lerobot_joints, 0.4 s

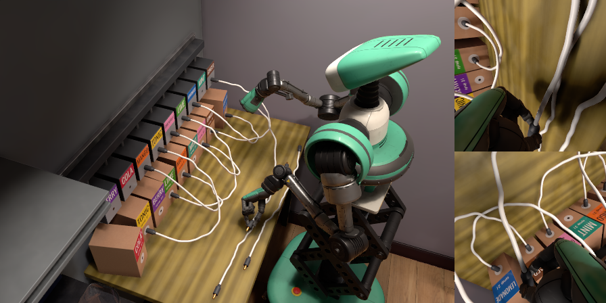R joints 42 19 -36 115 15 -104 -74, 528 -133 233, 67 -56 -48, 9 71 -70, 2, tips 16 36 124, 16 61 126, 7 45 62, -10 43 56, -22 42 51. L joints -23 12 -20 134 -45 -95 -5, 266 284 49, -27 73 -62, -94 -6 34, 4, tips 16 -33 124, 17 -60 125, 7 -44 63, -10 -43 56, -22 -42 51. Torso joints 275. Base. Camera -153 1120 1264, 39 -62 -68, -85 -53 0
{"right_j1.pos": 41.9, "right_j2.pos": 19.0, "right_j3.pos": -35.9, "right_j4.pos": 114.8, "right_j5.pos": 15.1, "right_j6.pos": -103.8, "right_j7.pos": -74.4, "right_grip.pos": 2, "right_thumb_x.pos": 15.6, "right_thumb_y.pos": 35.8, "right_thumb_z.pos": 123.5, "right_index_x.pos": 15.9, "right_index_y.pos": 60.8, "right_index_z.pos": 125.7, "right_middle_x.pos": 6.5, "right_middle_y.pos": 45.3, "right_middle_z.pos": 62.3, "right_ring_x.pos": -10.1, "right_ring_y.pos": 43.0, "right_ring_z.pos": 55.5, "right_little_x.pos": -21.8, "right_little_y.pos": 42.0, "right_little_z.pos": 50.5, "left_j1.pos": -23.4, "left_j2.pos": 12.2, "left_j3.pos": -19.7, "left_j4.pos": 134.4, "left_j5.pos": -44.5, "left_j6.pos": -94.9, "left_j7.pos": -5.5, "left_grip.pos": 4, "left_thumb_x.pos": 15.9, "left_thumb_y.pos": -33.5, "left_thumb_z.pos": 123.6, "left_index_x.pos": 16.5, "left_index_y.pos": -60.1, "left_index_z.pos": 125.1, "left_middle_x.pos": 6.9, "left_middle_y.pos": -44.5, "left_middle_z.pos": 63.1, "left_ring_x.pos": -10.3, "left_ring_y.pos": -43.1, "left_ring_z.pos": 56.1, "left_little_x.pos": -21.9, "left_little_y.pos": -41.6, "left_little_z.pos": 51.3, "t1.pos": 274.5, "forward.pos": 0.0, "left.pos": 0.0, "turn_left.pos": 0.0}

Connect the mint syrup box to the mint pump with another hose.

{"right_j1.pos": 49.8, "right_j2.pos": 17.9, "right_j3.pos": -39.1, "right_j4.pos": 106.5, "right_j5.pos": 19.1, "right_j6.pos": -101.5, "right_j7.pos": -85.8, "right_grip.pos": 0, "right_thumb_x.pos": 21.6, "right_thumb_y.pos": 74.6, "right_thumb_z.pos": 102.6, "right_index_x.pos": 24.3, "right_index_y.pos": 19.8, "right_index_z.pos": 101.8, "right_middle_x.pos": 6.4, "right_middle_y.pos": 45.1, "right_middle_z.pos": 62.5, "right_ring_x.pos": -10.2, "right_ring_y.pos": 43.3, "right_ring_z.pos": 55.4, "right_little_x.pos": -21.3, "right_little_y.pos": 41.6, "right_little_z.pos": 51.1, "left_j1.pos": -16.0, "left_j2.pos": 10.2, "left_j3.pos": -32.3, "left_j4.pos": 131.1, "left_j5.pos": -45.4, "left_j6.pos": -96.1, "left_j7.pos": -16.5, "left_grip.pos": 0, "left_thumb_x.pos": 21.4, "left_thumb_y.pos": -69.7, "left_thumb_z.pos": 104.6, "left_index_x.pos": 23.7, "left_index_y.pos": -24.7, "left_index_z.pos": 104.8, "left_middle_x.pos": 6.9, "left_middle_y.pos": -44.5, "left_middle_z.pos": 63.0, "left_ring_x.pos": -10.7, "left_ring_y.pos": -42.6, "left_ring_z.pos": 55.5, "left_little_x.pos": -21.2, "left_little_y.pos": -40.7, "left_little_z.pos": 52.1, "t1.pos": 274.5, "forward.pos": 0.0, "left.pos": 0.0, "turn_left.pos": 0.0}
